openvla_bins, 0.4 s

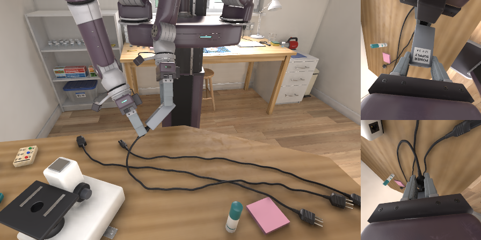R -126 35 636, 44 88 19, -23 -10 97, 21. L -46 -59 655, 3 99 11, -26 -9 96, 53. Camera 496, 1 -82 -57

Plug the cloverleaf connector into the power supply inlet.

140 117 130 131 129 118 0 128 128 128 128 128 128 118
